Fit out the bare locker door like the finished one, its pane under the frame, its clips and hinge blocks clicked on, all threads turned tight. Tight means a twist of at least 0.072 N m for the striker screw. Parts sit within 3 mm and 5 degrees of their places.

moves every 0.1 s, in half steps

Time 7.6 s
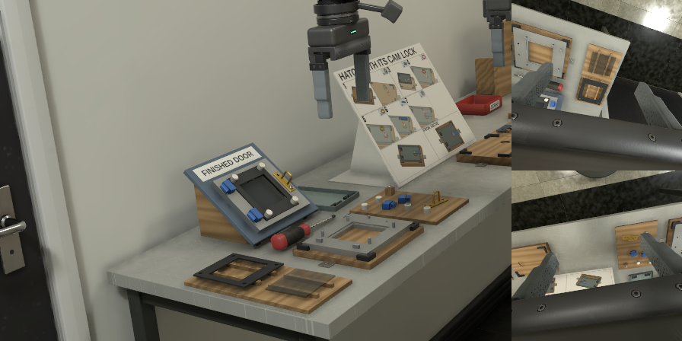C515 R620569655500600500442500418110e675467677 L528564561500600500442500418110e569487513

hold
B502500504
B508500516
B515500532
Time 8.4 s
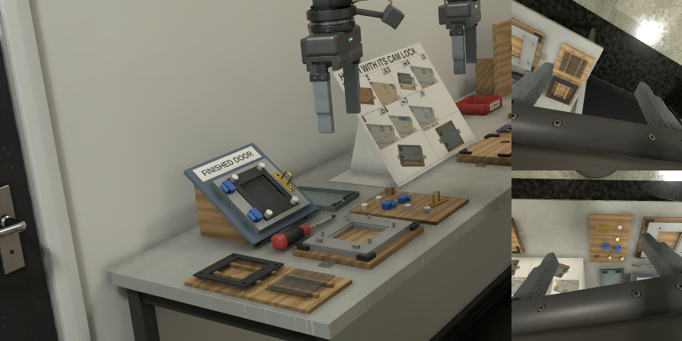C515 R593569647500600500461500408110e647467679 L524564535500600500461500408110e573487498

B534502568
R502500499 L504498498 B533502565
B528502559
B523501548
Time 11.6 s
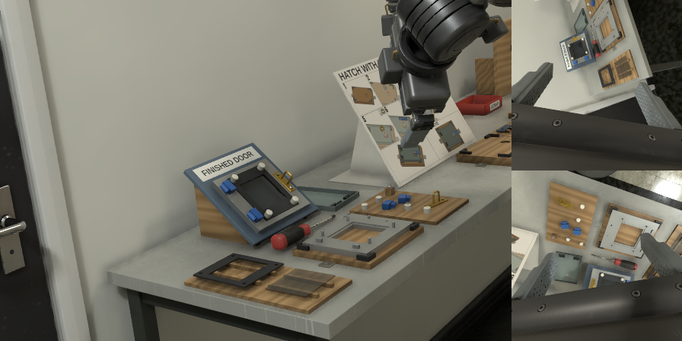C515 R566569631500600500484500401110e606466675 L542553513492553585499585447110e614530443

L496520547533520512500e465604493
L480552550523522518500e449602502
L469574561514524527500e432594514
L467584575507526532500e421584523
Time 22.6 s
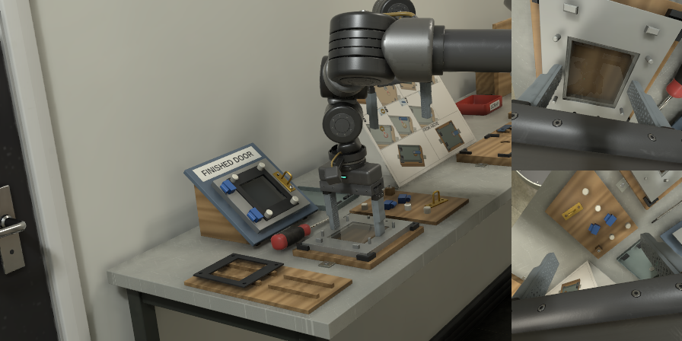C515 R564594654500600500407500463110e587489701 L533633612504600505422500562088e536540553

L437468455499502503500
L423482441497502503460
L414490434496500502460
L412494435498500501460
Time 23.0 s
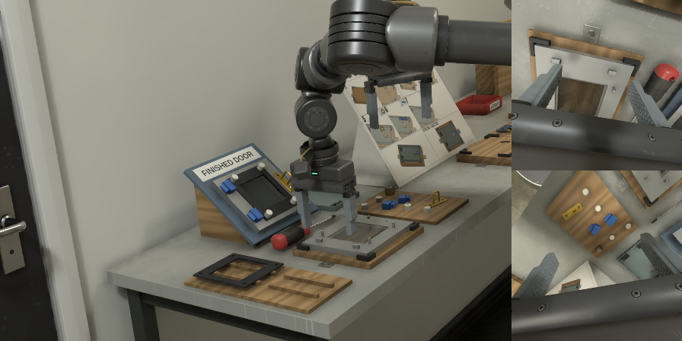C515 R564594654500600500407500463110e587489701 L518628601503600503422500563084e535535546

L412498435499500503460
L413500437497502503467
L413502437
L418504439497500503500
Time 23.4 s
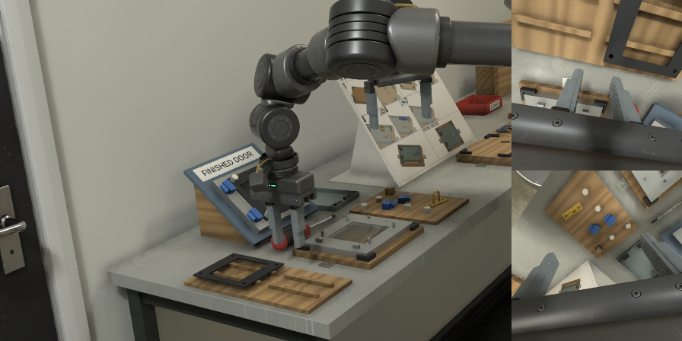C515 R564594654500600500407500463110e587489701 L499628588502600502423500564036e535536542

L430510447497500503500
L447512462497500503500
L472508479
L491502493
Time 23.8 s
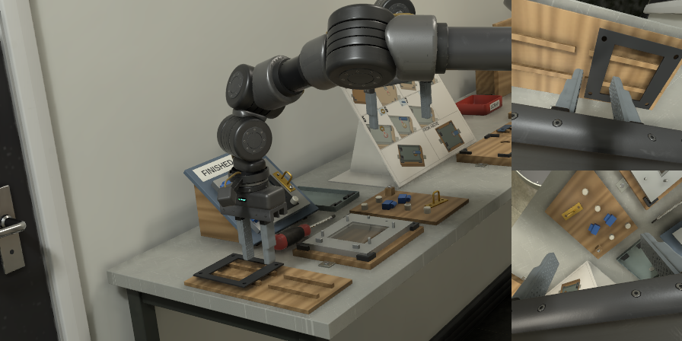C515 R564594654500600500407500463110e587489701 L487630579500600500423500563036e534539544

hold
hold
L501512502
L499522503500502500500
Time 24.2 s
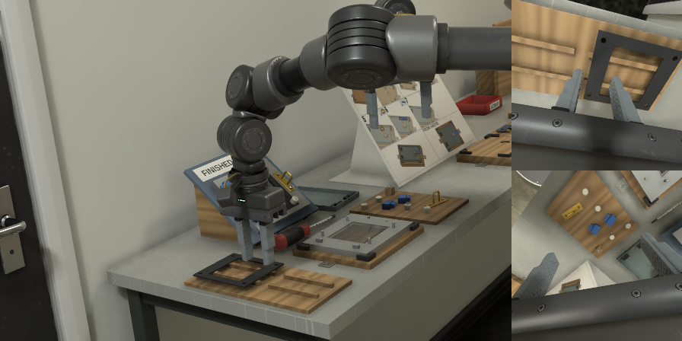C515 R564594654500600500407500463110e587489701 L487631579500600500423500563036e534540544

L498526501
L498522501
L500516500
L502512499
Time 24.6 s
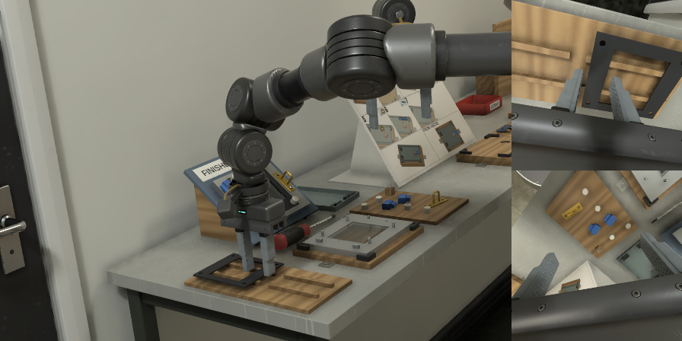C515 R564594654500600500407500463110e587489701 L487636579500600500423500564036e534543545

hold
L500504500
hold
L500500500500500500463
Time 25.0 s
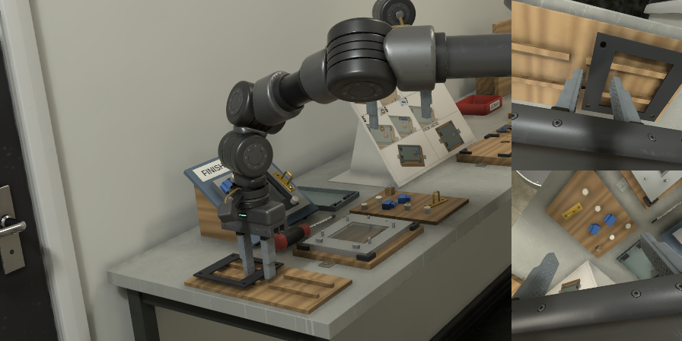C515 R564594654500600500407500463110e587489701 L487637579500600500423500564036e534544545

hold
hold
hold
hold
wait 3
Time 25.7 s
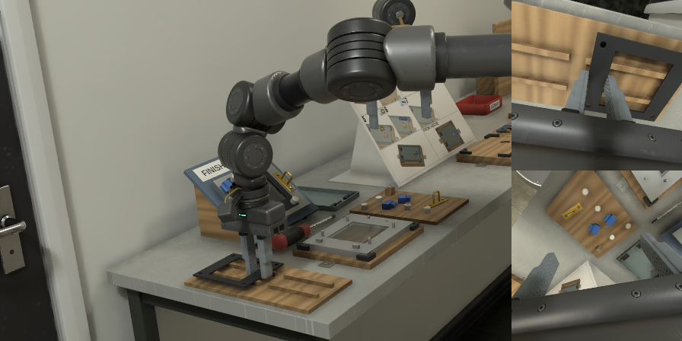C515 R564594654500600500407500463110e587489701 L487637579500600500423500564023e534544545

L513476505
L530456515e503454481
L557454526500498500500
L580466536
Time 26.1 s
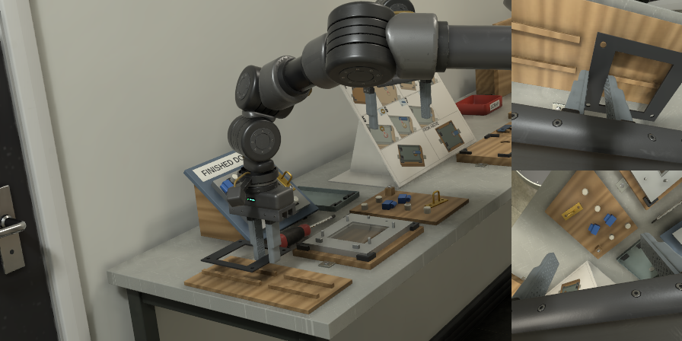C515 R564594654500600500407500463110e587489701 L493630582500600500423500564023e535537542

L589476541
L592486544
L590492544
L590494544499498498500
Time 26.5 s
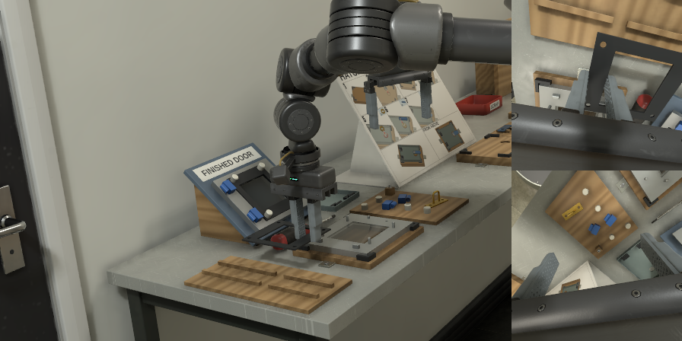C515 R564594654500600500407500463110e587489701 L512627591500600500423500563023e535533539

L592494544e503492523
L592498544e504494529
L592502544e503500533
L589506541e503508538
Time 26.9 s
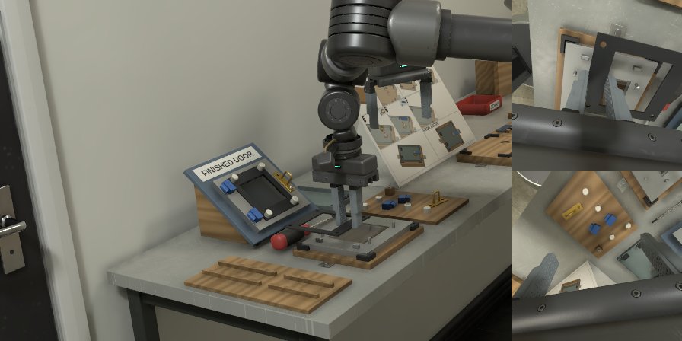C515 R564594654500600500407500463110e587489701 L532626600500600500422500563023e536532545

L573508534e503506533
L554510525500498500500
L530508514
L510502504
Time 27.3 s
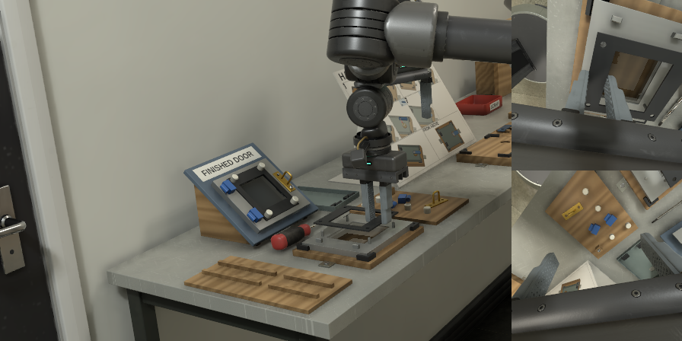C515 R564594654500600500407500463110e587489701 L544628606500600499422500562023e536534551

hold
hold
L500508500
L501516502500502500500
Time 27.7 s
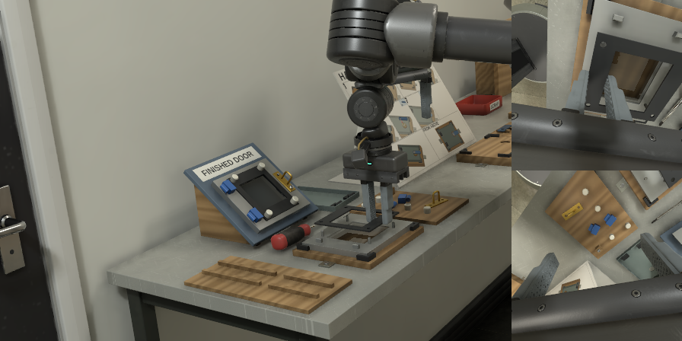C515 R564594654500600500407500463110e587489701 L544628606500600500422500562023e536534551

L501518502
L500514500
L499512498
L499510498
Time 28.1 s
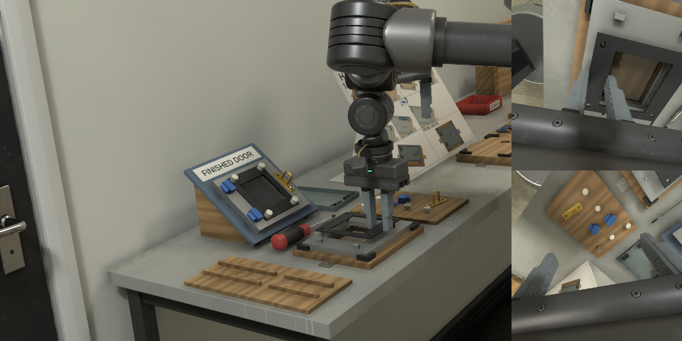C515 R564594654500600500407500463110e587489701 L544632606500600499422500563023e536537552

L500512500
L500512500
L500510500
L500508500
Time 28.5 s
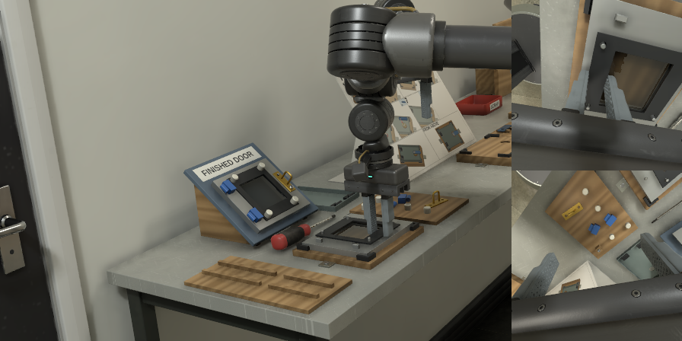C515 R564594654500600500407500463110e587489701 L544634606500600499422500563023e536539552

hold
hold
L502502499500500500510
L502502499500500500508
L502500499
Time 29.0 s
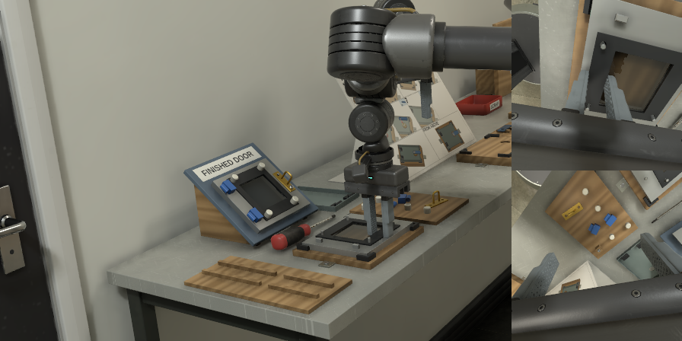C515 R564594654500600500407500463110e587489701 L544635606500600500422500563025e536539552

hold
hold
hold
R483526516500500500460e477534518 L498468496
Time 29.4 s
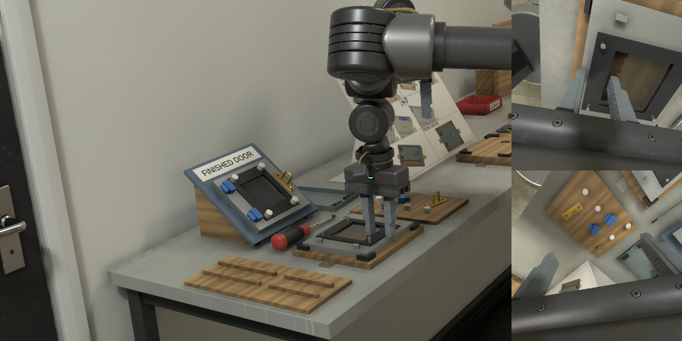C515 R563595654500600500407500463110e587489701 L544634606500600499422500563031e536539552

R466556532500500500460e460568534 L496436486
R455582543500500500460e451594544 L488424462
R456594545500500500460e455598538 L483430433e506432426
R465602534500500500460e458606535 L478444412e510430411
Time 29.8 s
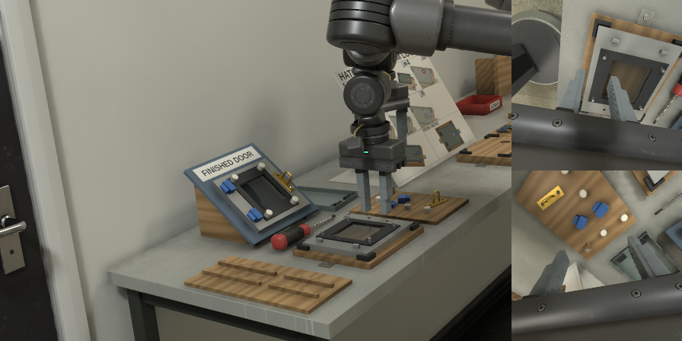C515 R554612663501600500407501463071e578506709 L541619596500600500422500563031e537527542

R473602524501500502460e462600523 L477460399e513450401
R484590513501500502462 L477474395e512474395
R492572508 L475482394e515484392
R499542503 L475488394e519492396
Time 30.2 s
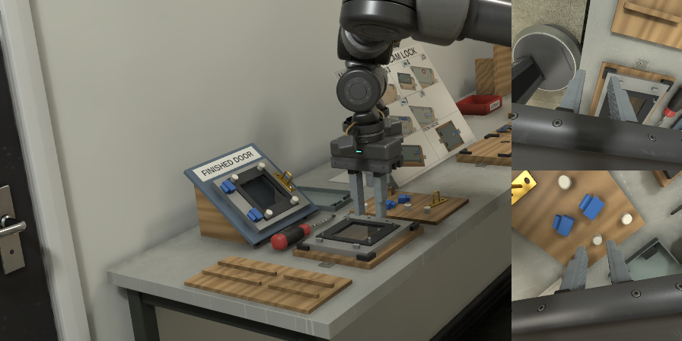C515 R552630666501600500407501463026e572523712 L536614574500600500422500563031e540520520

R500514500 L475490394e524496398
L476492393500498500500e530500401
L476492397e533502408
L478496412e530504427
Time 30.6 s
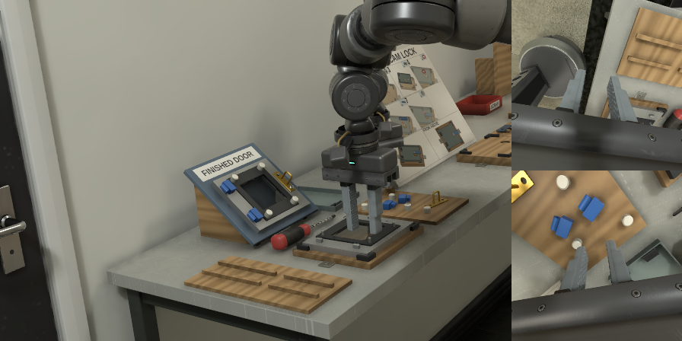C515 R552631666500600500407500463026e571525712 L531612551500600500422500562031e546520499

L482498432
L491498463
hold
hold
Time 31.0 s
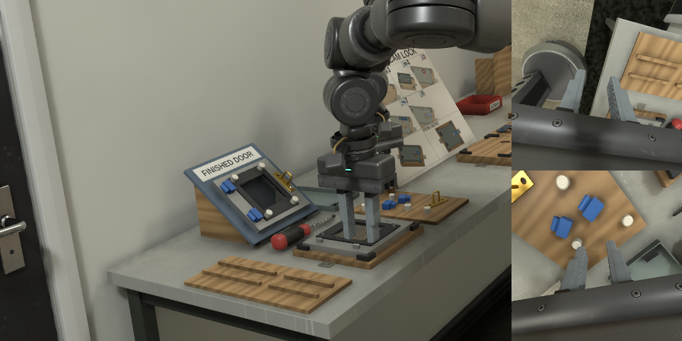C515 R552631666500600500407500463026e571525712 L529612544500600500422500562031e549520491

hold
R517500504500484500500e506514515
R532500508500468500500e512522529
R535500511500464500500
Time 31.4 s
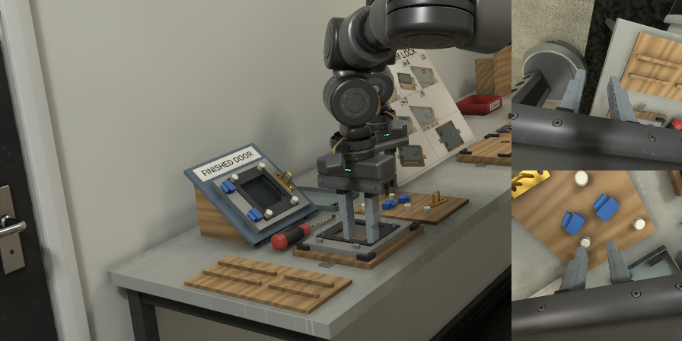C515 R556631667500600500413500450026e572527715 L529612544500600500422500562031e549520491

R530498509500468500500
R519500505500480500500
hold
hold
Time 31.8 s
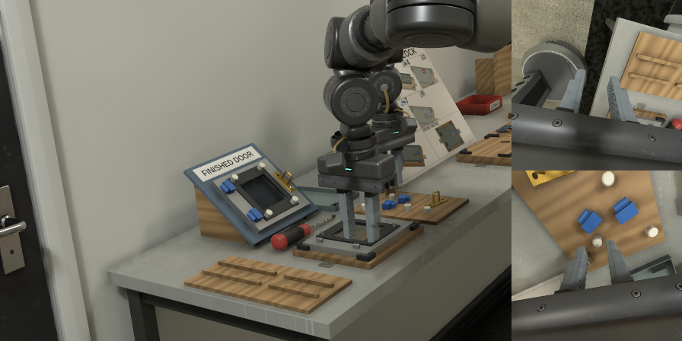C515 R559631668500600500420500440026e574527717 L529612545500600500422500562031e549520491

hold
R500510500
R500522500
R500526500
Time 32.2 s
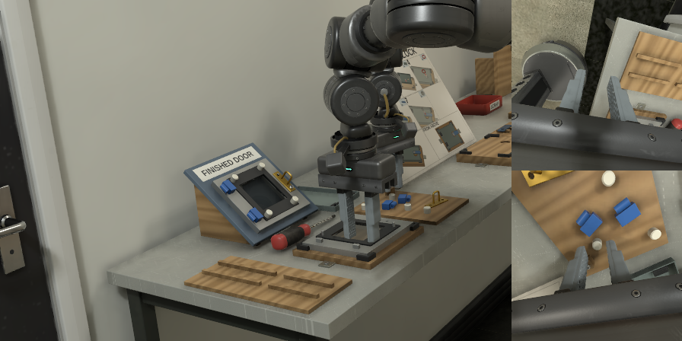C515 R559634668500600500420500441026e573529717 L529612545500600500422500562031e549520491

R498524501
R500518500
R500512500 L500500500
R500506500
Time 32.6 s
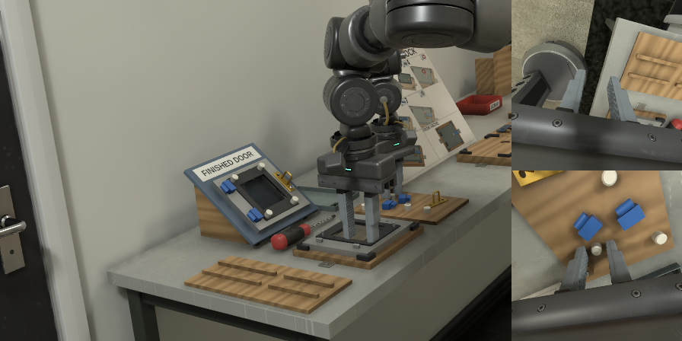C515 R559637668500600500420500441026e572532716 L529612545500600500422500562031e549520491

hold
hold
R500500500500500500474
hold
hold
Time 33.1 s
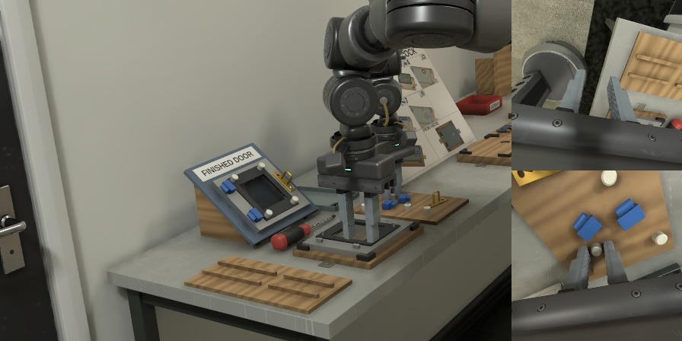C515 R559637668500600500420500440014e572533716 L529612545500600500422500562031e549520491

R502500499
hold
hold
hold
R497474497
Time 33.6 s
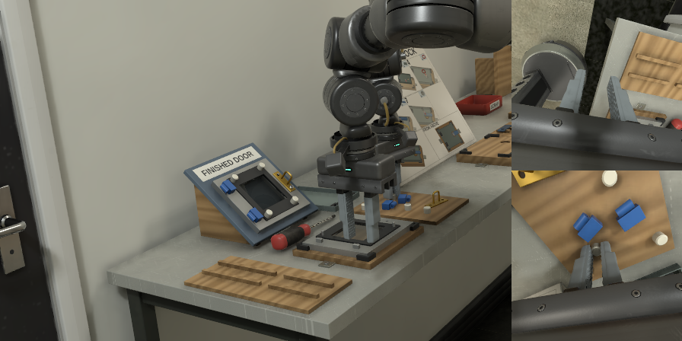C515 R559637668500600500420500441013e572531716 L529612545500600500422500562031e549520491

R491448489
R474444465
R460454441e474462439
R447468427e465470423
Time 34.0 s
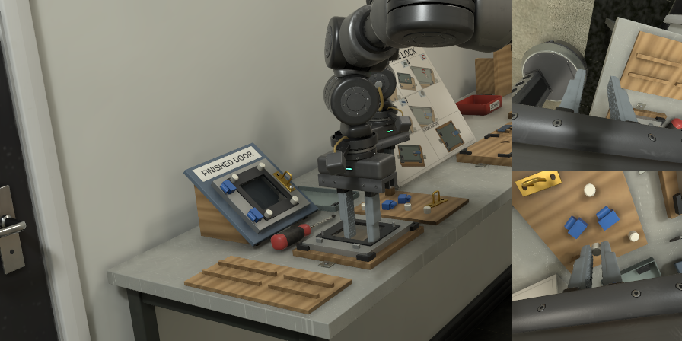C515 R554627661500600500420500440013e570525710 L529612545500600500422500562031e549520491

R441478421e463484418
R442488420
R443494422
R444498424
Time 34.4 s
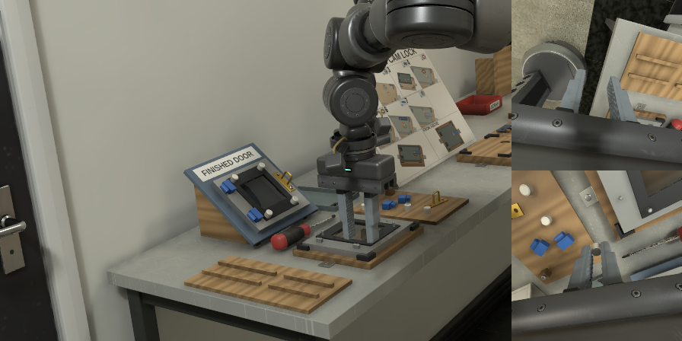C515 R540624642501600500420501441013e561524689 L529612545500600500422500562031e549520491

R447502425
R454508437
R465512452
R484508477
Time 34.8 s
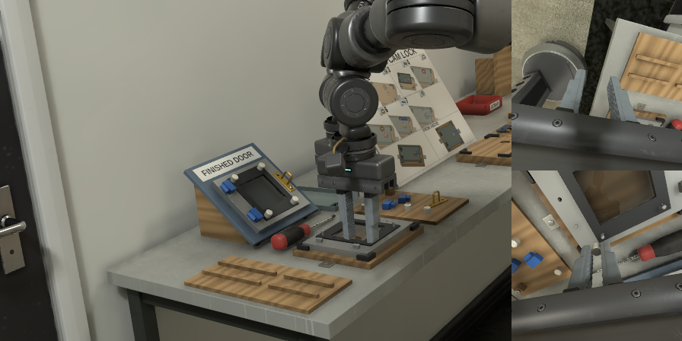C515 R532625631501600500420501441013e558526678 L529612544500600500422500562031e549520491

R495504493
hold
hold
R500508500
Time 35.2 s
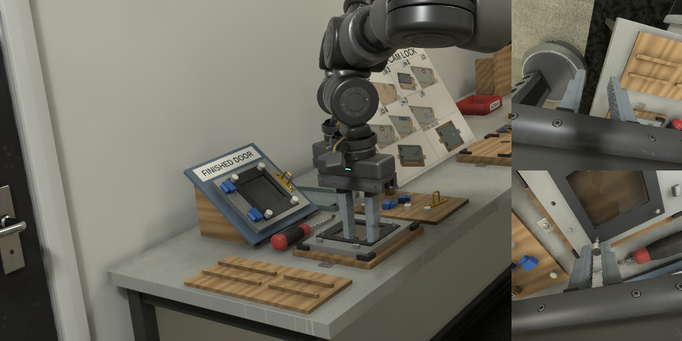C515 R531626630500600500420500440013e558527677 L529612545500600500422500562031e549520491

R500518500
R500520500
R498516501
R500512500
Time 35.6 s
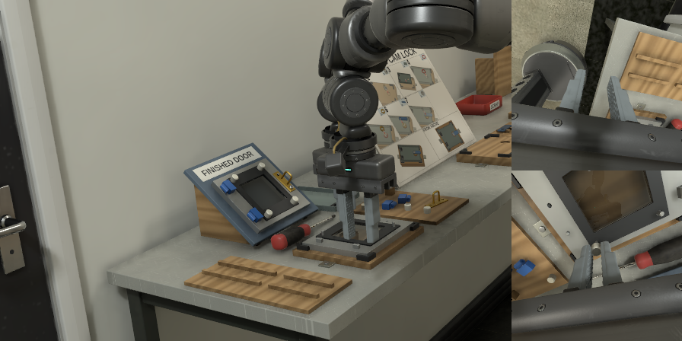C515 R531630630500600500420500441013e557530677 L529612545500600500422500562031e549520491

R500512500
R500512500
R500514500
R501514502
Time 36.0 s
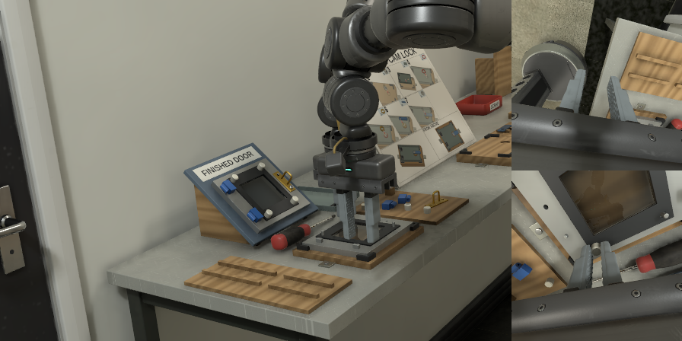C515 R531632630500600500420500441013e557532677 L529612545500600500422500562031e549520491

R501516502
R501522502
R501528502
hold
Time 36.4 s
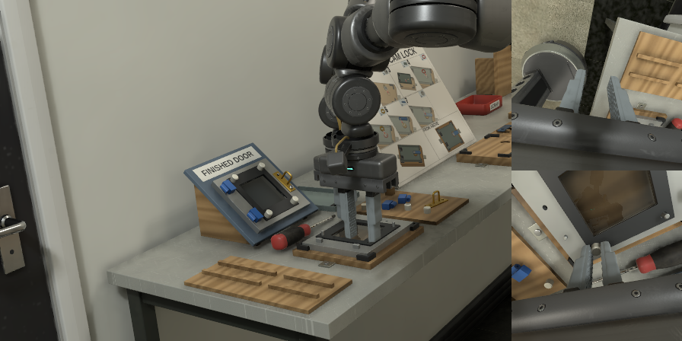C515 R531633630499600500420499441013e556532677 L529612544500600500422500562031e549520491

hold
R501516502
R501506502
R501500502
R501494502
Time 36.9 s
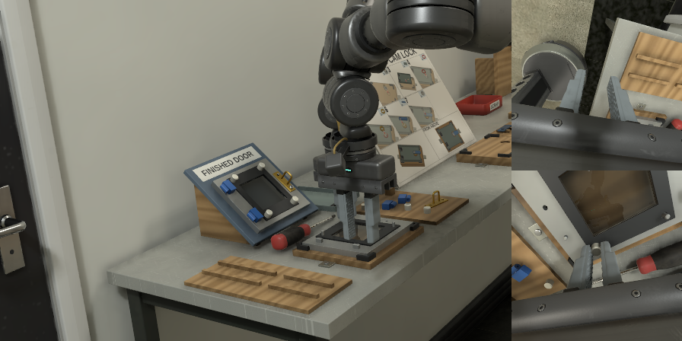C515 R531633630500600500420500441013e557532677 L529612545500600500422500562031e549521491

R501492502
hold
hold
hold
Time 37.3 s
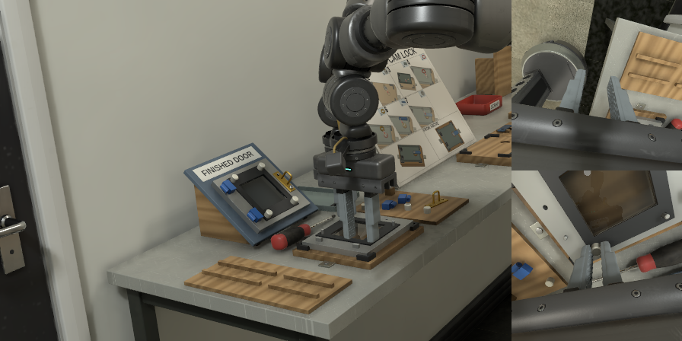C515 R531632630500600500420500441013e557531677 L529612545500600500422500562031e549520491

R499502498500500500510
R500506500500500500507
hold
hold
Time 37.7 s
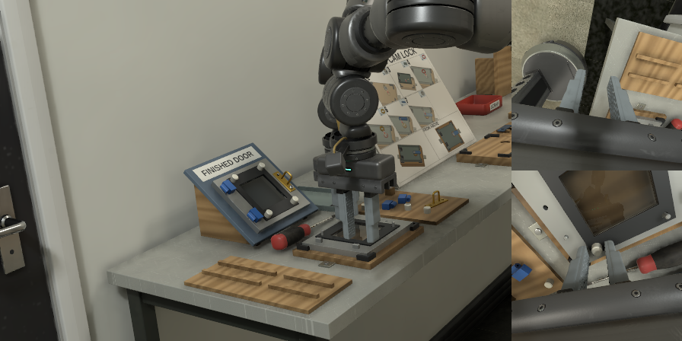C515 R531633630500600500420500441020e557532677 L529612545500600500422500562031e549520491

hold
hold
hold
R502488499
R503476503500502500500
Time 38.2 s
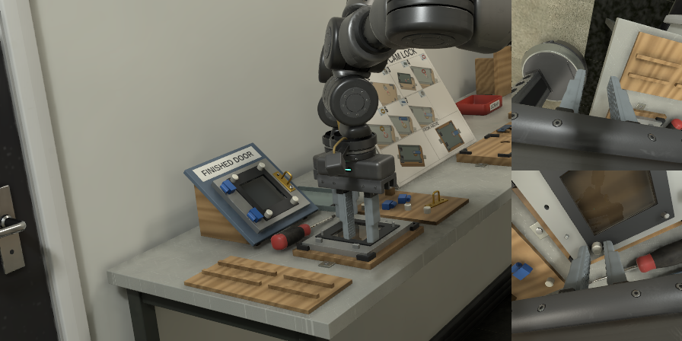C515 R531631630500600500420500441020e557531677 L529612545500600500422500562031e549520491

R510472519500508500500
R520476542500514500506
R527484564500518500500
R533496579500520500500
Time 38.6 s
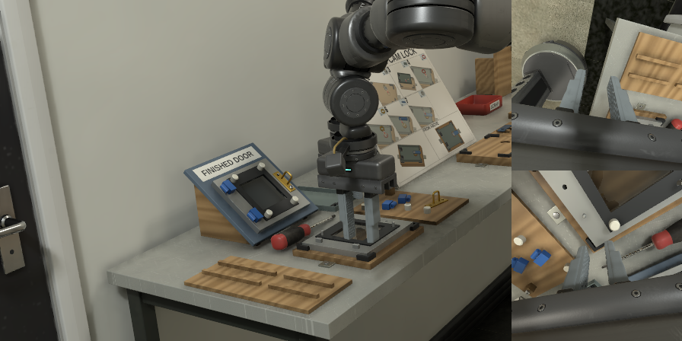C515 R535627640500600500414500450026e559527686 L529612545500600500422500562031e549520491

R537506582500520500500e526494576
R537512578500518500500
R529516564500516500500
R521520545499514498500
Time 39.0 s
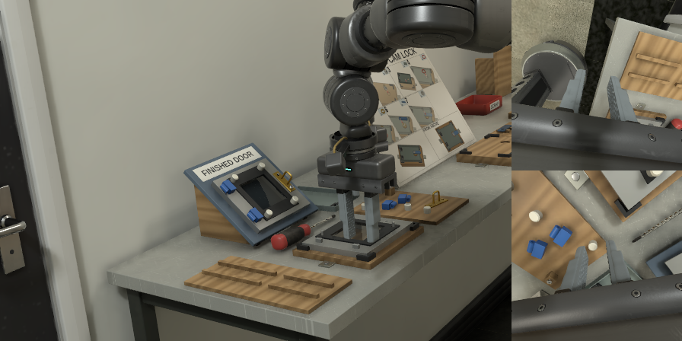C515 R542629655500600500408500461026e565528701 L529612545500600500422500562031e549520491

R510514524
R503506507
hold
hold
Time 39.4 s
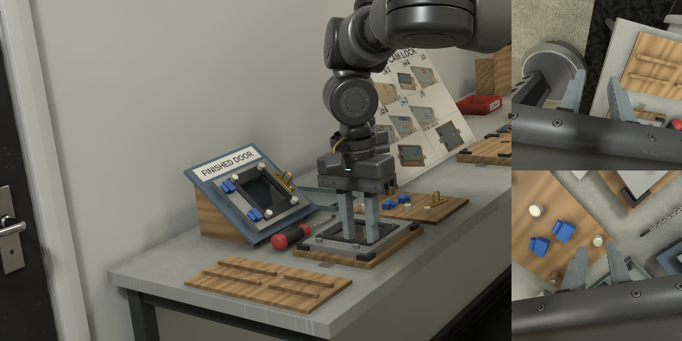C515 R543631657500600500407500463026e566529704 L529612545500600500422500562031e549520491

R499510498
R497522499
R498526501
R498524501501502502500
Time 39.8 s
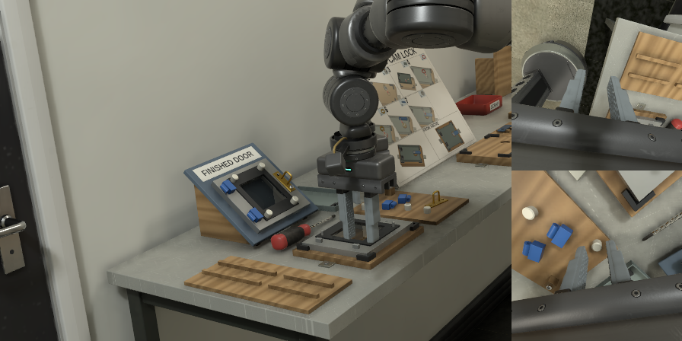C515 R543635657500600500407500463026e565532703 L529612545500600500422500562031e549520491

R500518500
R502512499500500500500
R500506500
hold
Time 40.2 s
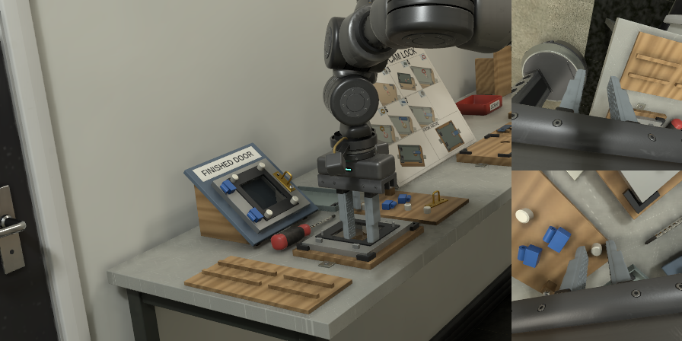C515 R542637657500600500407500463026e564534703 L529612545500600500422500562031e549520491

hold
R502500499500500500474
hold
hold
hold
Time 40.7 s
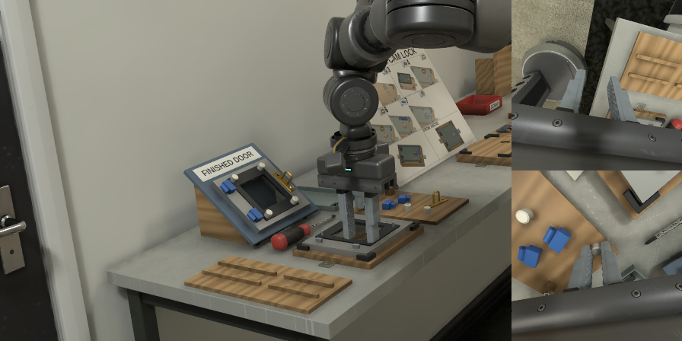C515 R543637657500600500407500463013e564534703 L529612545500600500422500562031e549520491

hold
hold
R494474492
R486448478
R473442453
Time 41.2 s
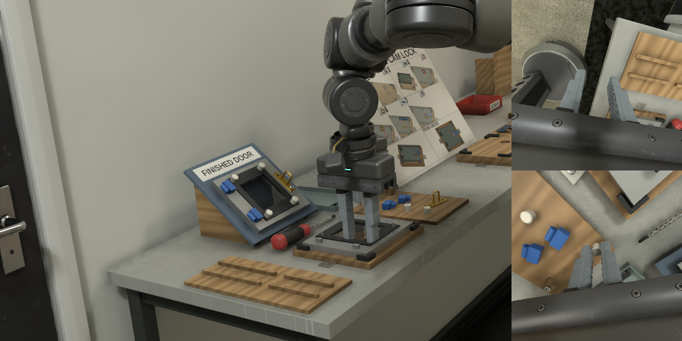C515 R541632655500600500407500464013e564530702 L529612545500600500422500562031e549520491

R461456429
R452470416
R448480413
R449488411
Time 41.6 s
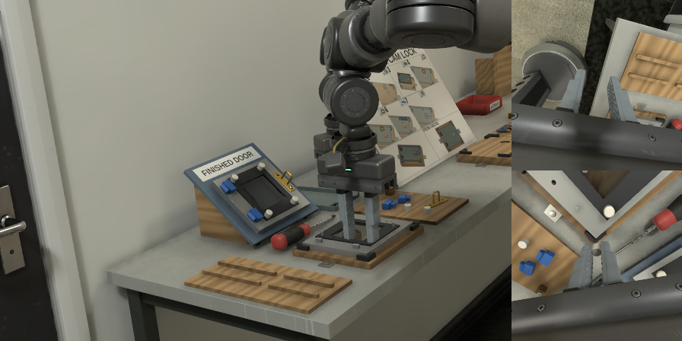C515 R532625638501600500407501463013e559527685 L529612545500600500422500562031e549520491

R450492413
R451496414
R452502416
R459508428
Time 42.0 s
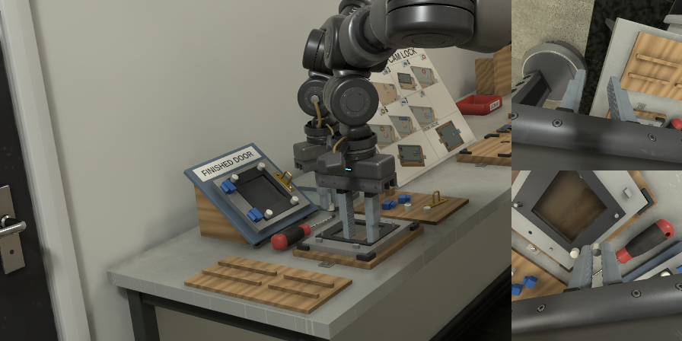C515 R521624620501600500407501464013e556530665 L529612545500600500422500562031e549520491

R469512448
R484508472
hold
hold
